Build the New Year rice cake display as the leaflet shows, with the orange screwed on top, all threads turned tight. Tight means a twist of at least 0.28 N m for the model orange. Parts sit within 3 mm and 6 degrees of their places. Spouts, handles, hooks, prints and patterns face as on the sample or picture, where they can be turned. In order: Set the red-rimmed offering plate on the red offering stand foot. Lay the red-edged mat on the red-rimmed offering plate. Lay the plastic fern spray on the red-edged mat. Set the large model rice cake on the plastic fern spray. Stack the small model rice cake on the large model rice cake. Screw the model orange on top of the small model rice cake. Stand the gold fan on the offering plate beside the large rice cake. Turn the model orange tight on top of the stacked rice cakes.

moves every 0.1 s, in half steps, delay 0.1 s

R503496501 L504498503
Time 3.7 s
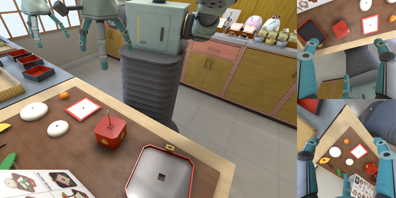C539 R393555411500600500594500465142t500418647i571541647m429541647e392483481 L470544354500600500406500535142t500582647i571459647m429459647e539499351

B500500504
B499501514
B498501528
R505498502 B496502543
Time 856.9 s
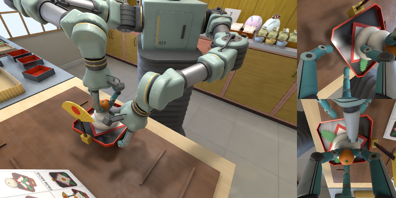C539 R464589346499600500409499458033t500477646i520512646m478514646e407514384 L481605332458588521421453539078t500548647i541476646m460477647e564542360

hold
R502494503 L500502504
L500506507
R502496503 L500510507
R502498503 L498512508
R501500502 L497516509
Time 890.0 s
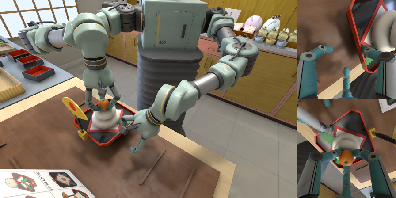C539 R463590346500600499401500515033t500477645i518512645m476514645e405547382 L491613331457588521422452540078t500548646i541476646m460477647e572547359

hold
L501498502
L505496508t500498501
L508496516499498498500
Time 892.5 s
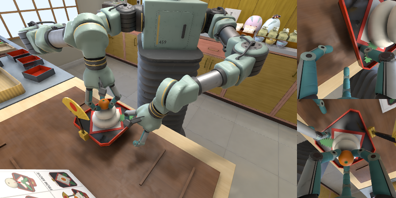C539 R464590346500600499401500515032t500477645i518512645m477514645e405547382 L493613337457588519420453537078t500548646i541476646m460477647e579546358

L508502490
L504502488
L501502487500502500500t500498500
L497500488
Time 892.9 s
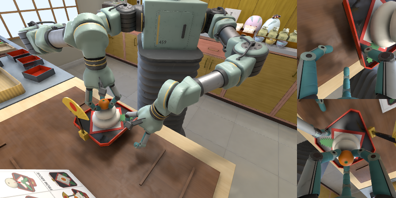C539 R464590346500600499401500515033t500477645i518512645m477514645e405547382 L494613336457588519420453537079t500549647i541476646m460477647e579546358

L494500487
L492500488500502500500t500497499
L492500488
L492500488t500497500
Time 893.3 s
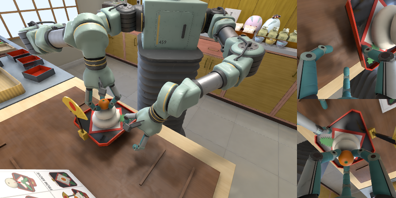C539 R464590346500600499401500515033t500477645i518512645m476514645e405547382 L493613334457588520421452538079t500548647i541476646m460477647e577546359

L492500488499502498500
L494500490
L495500492
hold
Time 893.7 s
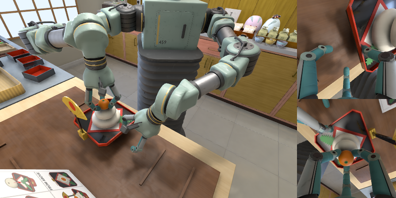C539 R464590346500600499401500515033t500477645i518512645m476514645e405547382 L491613332458588521421453539078t500548647i541476646m460477647e574547359

hold
hold
hold
R503512505t500517493i479487488m523487489
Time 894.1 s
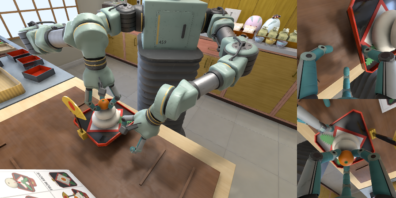C539 R463590346500600499401500515033t500477645i518512645m477514645e405547382 L491613331458588521421453539078t500548647i541476646m460477647e573547359

R503508505t500499500i499500500m501500500 L501498502
R504504507t500498500i501500500m499500500 L500498504t500497499
R503500508t500497500i502501500m498501500 L500496504
R504492507t500497500i502501500m498501500 L500494507
R504486507t500494500i507504500m495502500 L500490507t500498500
